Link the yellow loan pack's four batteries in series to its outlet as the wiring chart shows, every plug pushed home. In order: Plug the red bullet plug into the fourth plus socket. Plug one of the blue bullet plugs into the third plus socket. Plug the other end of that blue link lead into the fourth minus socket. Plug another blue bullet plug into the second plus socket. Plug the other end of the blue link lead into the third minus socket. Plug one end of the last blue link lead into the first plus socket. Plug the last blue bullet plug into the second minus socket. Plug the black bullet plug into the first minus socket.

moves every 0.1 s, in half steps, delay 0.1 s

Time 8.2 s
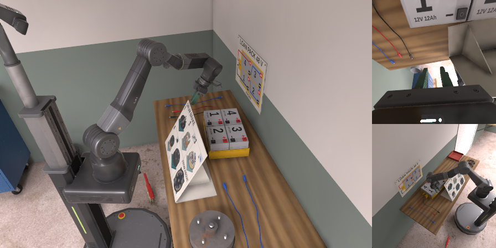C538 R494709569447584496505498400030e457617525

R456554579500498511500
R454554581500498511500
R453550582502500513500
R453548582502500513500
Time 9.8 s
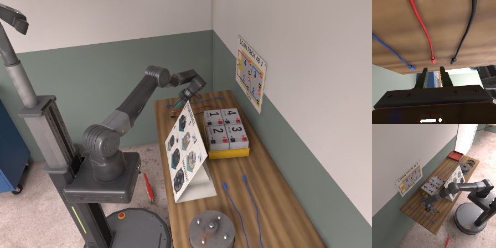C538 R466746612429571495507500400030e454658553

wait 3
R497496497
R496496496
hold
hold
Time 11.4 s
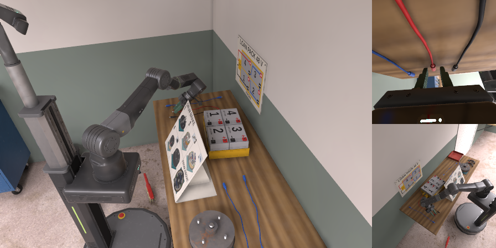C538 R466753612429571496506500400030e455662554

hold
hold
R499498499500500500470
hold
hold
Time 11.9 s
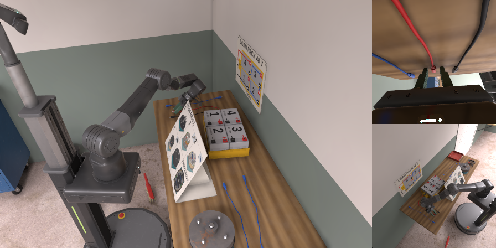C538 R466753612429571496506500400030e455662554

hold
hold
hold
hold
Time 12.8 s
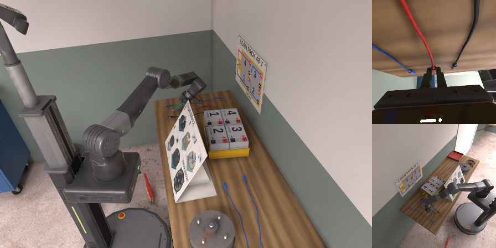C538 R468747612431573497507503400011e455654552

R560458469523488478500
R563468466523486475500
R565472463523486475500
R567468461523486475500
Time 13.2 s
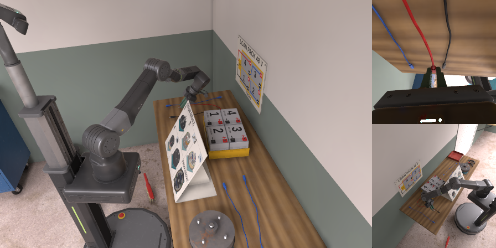C538 R483739604445583506519520404011e457641544

R568464460525488474500
R567460459525488474500
R567458459523488475500
R567460459523488475500
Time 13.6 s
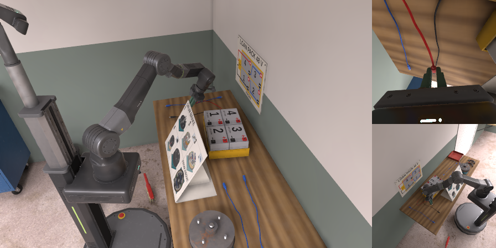C538 R498731595460590518533532411011e459629535

R564462459523488472500
R562462457523488472500
R562464457520488473500
R564468456520488473500
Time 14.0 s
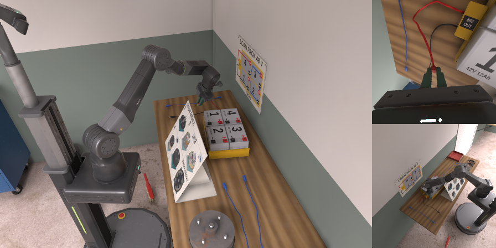C538 R510724588474592529546538420011e460619525

R562474454519488471500
R562478452519490471500
R562482449518490470500
R564486444518490470500
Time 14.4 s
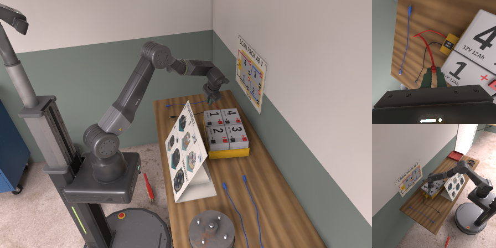C538 R526719577492590542562537431011e462613515

R563492442516490468500
R561496439515492467500
R561496439513492466500
R561494439512492464500
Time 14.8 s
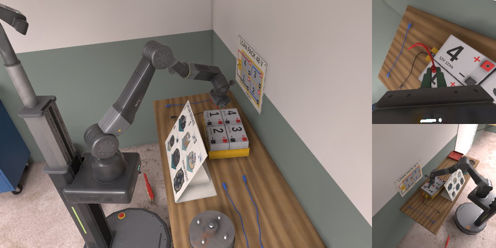C538 R538718566508586551573530438011e465610506

R558492442509494464500
R555488445509496464500
R551488449506496467500
R545492455503498470500
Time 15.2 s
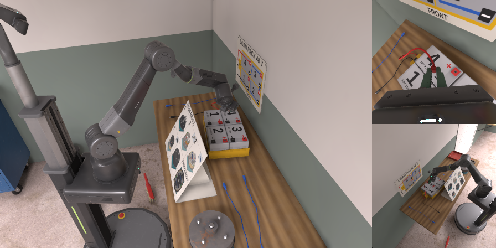C538 R551716554527577558581514444011e468609499

R534508464502500474500
R523522472501500482500
R512530484501500490500
R505526491
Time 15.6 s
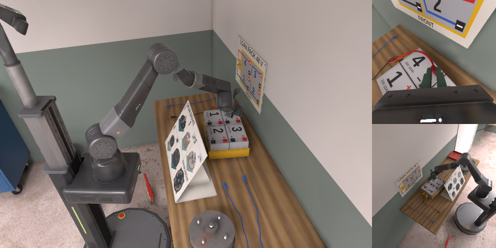C538 R558720547539571559583501444011e472611496

R498514496
R497502497
hold
hold
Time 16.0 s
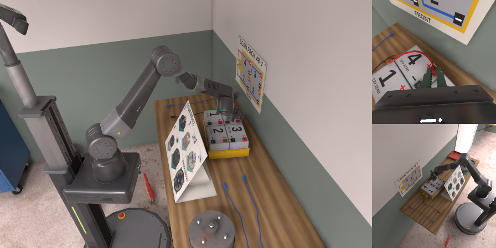C538 R559722547539571559583501444011e473612496

hold
R500506500500500497500
R500514503501500496500
R500516503501500496500
R500514500
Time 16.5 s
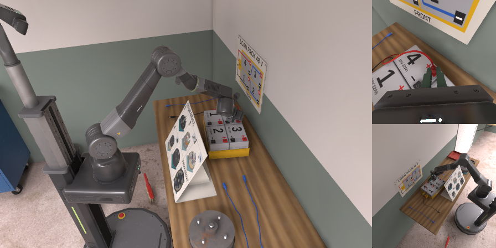C538 R559725547541570559583499444011e474614496

R499514499
R499516499
R499520499
R499522499
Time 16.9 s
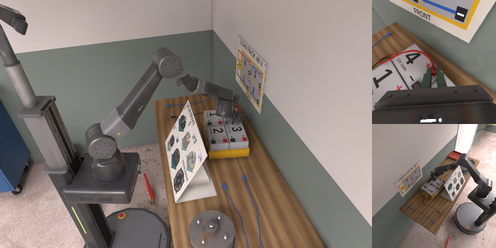C538 R559726547541569560583498444011e475615496

hold
hold
R499506499
R499500499
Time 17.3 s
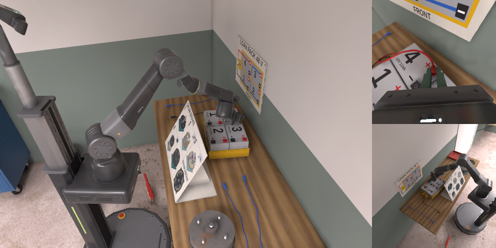C538 R559727547541569560583499444011e475615496

hold
hold
R499498499500500500500
hold
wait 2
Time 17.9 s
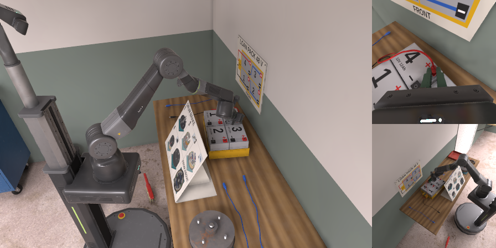C538 R559727547541570559583499444011e475615497

R499498499500500500514
hold
R499500499
hold
hold
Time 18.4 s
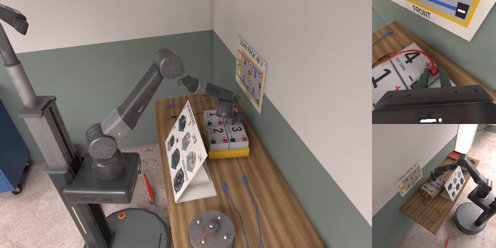C538 R559728547541570559583499444025e475615497

R497498497
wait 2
R497496497
R493484490
R485468481
R476448461502502504500
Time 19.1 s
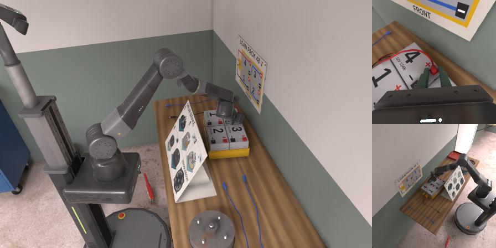C538 R558726546541570559583499444025e473612495

R469434443503506508500
R471446431505514518500
R477474431509522528500
R485498434511526535500
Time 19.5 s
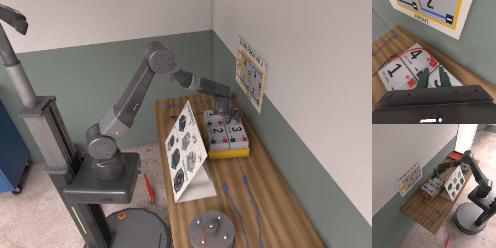C538 R553715534538572558578508438025e467603487

R490508438510526537500
R490512441508526535500
R488512442508528535505
R487510438507528537500
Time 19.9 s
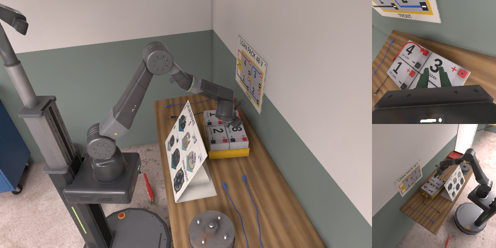C538 R550717520529577557556534425025e468603481

R485510437505526535500
R485510437505526535500
R484512438504526537500
R484514438504528537500
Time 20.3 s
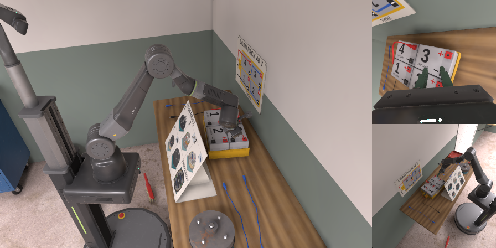C538 R548720506519581555529549418030e471604476

R484518441502528535500
R483520442502528535500
R483520445502528535500
R484518447502528535500
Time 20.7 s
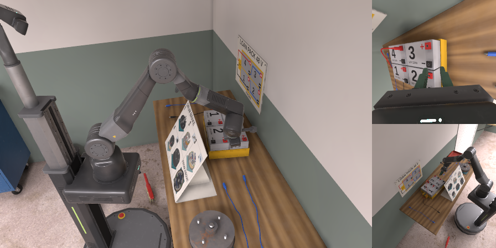C538 R544724494508584554497554416030e474607470

R483518448502528535500
R483518448502526535500
R482516447502526535500
R482518447502528535500
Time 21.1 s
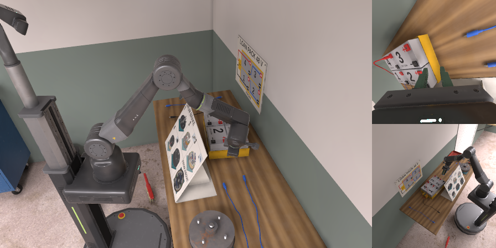C538 R542727484498584555470552420030e479611464

R482518447501528534500
R482520447500528535500
R479520447500528535500
R480520448501528534500
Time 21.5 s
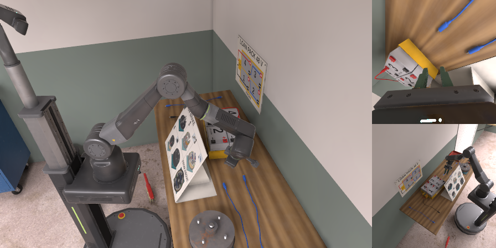C538 R538732472488581557441540430030e483617456

R482518450501528534500
R482516452500528535500
R483510454500528535500
R482512458501526534500
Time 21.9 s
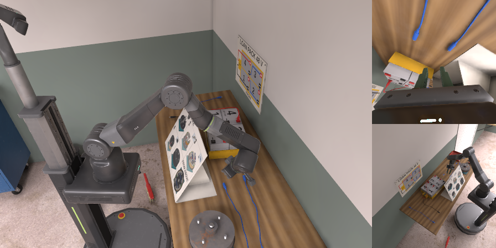C538 R534736462480577561419522445030e486623449

R483516465501522531500
R485528478501518525500
R487538488499514518500
R490540496500508511500
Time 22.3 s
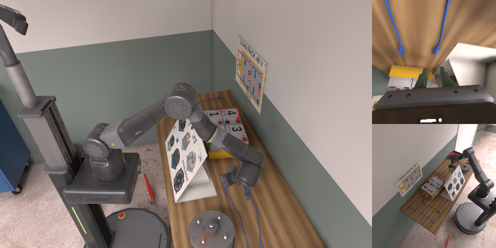C538 R531740455474572565409504459030e490629443

R492534503
R496520504
R497506503
hold
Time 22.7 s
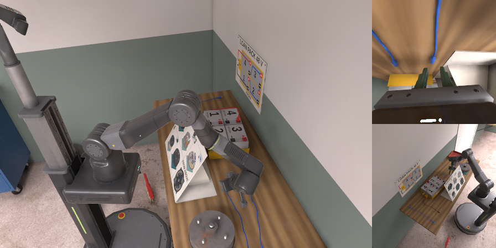C538 R530747455473571565408501461030e492633443

hold
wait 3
R497498503
hold
hold
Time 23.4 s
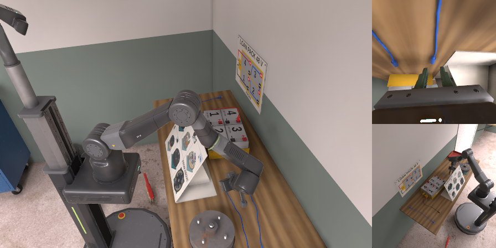C538 R530746455473571565408501461030e491633443

R499500501
hold
R499500501499502501500
R499506501
R500514503
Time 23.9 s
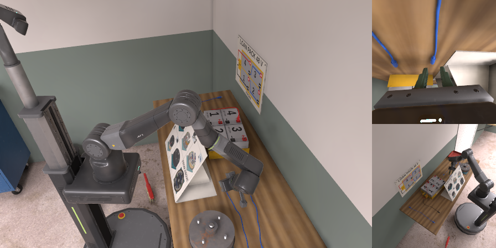C538 R530747455473571565408500462030e492633443

R500520503500502500500
R500520503
R499518501
R499516501
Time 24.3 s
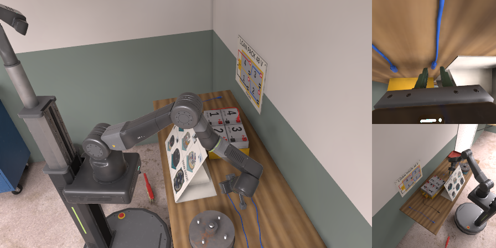C538 R530752456473571565407500463030e493636443

R499510501
R499506501
hold
hold
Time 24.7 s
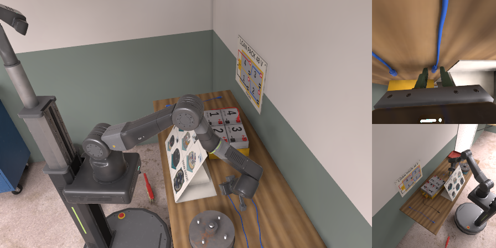C538 R530753456473571565407500463030e494638443

R497498500500500500470
hold
hold
hold
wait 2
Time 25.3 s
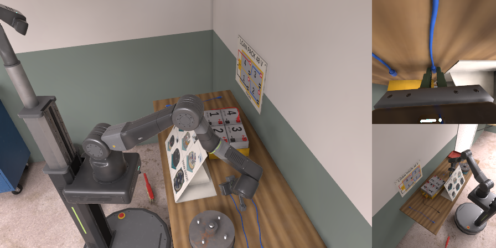C538 R530753456473571565407500463012e494638443

hold
hold
R502476504497500500500
R506454508492500500500
R515448519480498498500
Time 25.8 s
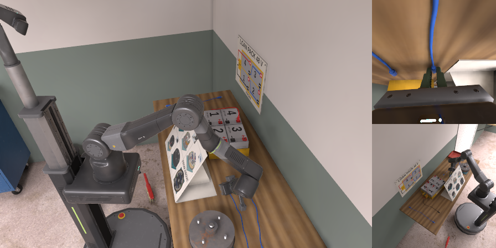C538 R531750456473572565407499463012e492634444

R523460530470496494500
R532470539466494492500
R535478541463494493500
R535476544464496491500
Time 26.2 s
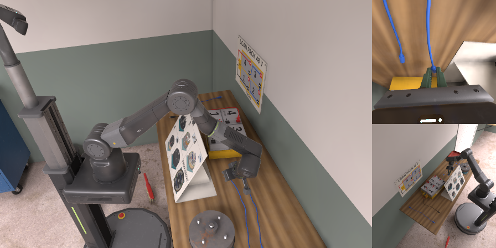C538 R537742463475585547408494460012e489625458

R532472547463496490500
R531470546464496488500
R530470547464496488500
R528472546466498487500
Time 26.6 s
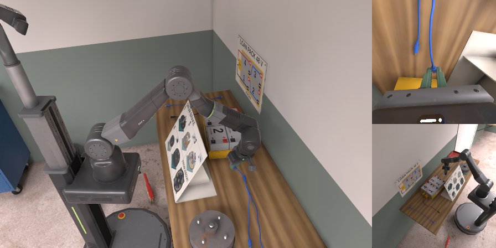C538 R544737473480596522409490460012e485619472

R528472546467496485500
R527472545466496484500
R524472545466496484500
R523472546466496484500
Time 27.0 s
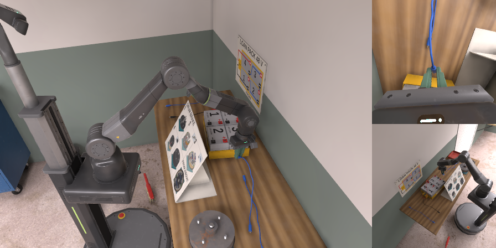C538 R550731483490599496409489460012e481617485

R521472545467496483500
R520472543468496481500
R518474545468496481500
R518476545470496480500
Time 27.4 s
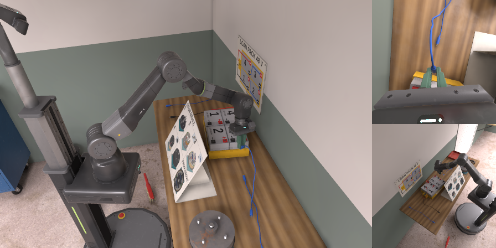C538 R556725494505595469409492460012e477618497

R517476546470496480500
R514472541468496478500
R511470538468494478500
R509474534473494480500
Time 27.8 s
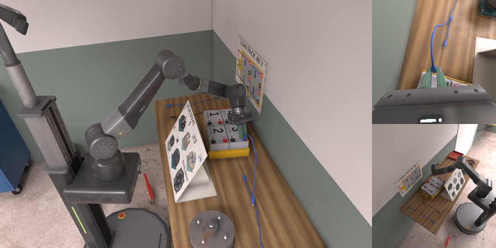C538 R559720502518585451409496459012e475620507

R508482529475496482500
R506498525480498484500
R505514518484498488500
R502526510490498493500
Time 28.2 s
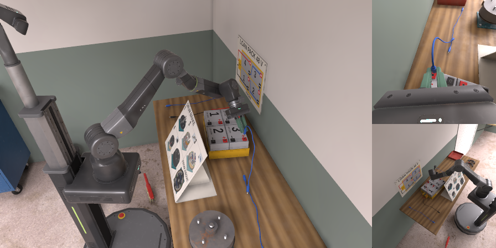C538 R561719509530572437410500456012e474625514

R499526501
hold
R497502497501500499500
hold
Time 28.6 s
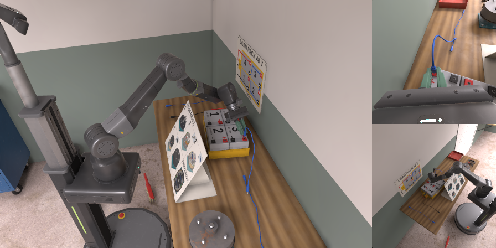C538 R561722510532570436410501456012e475628515

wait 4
R497498497
hold
hold
R498504496
R500510494
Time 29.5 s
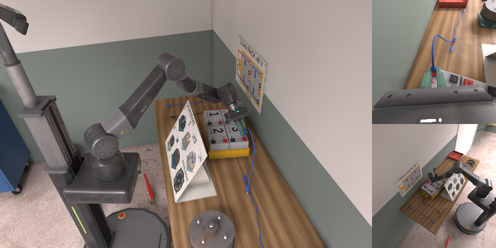C538 R561723509532570437410501456012e476628515

R500514497499500499500
R499514499
R499516499
R497518497
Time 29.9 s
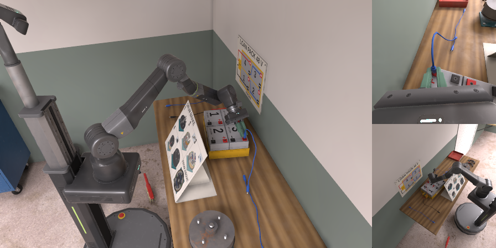C538 R561725509533569436410501456012e477630516

R497518497
R497520497
hold
hold
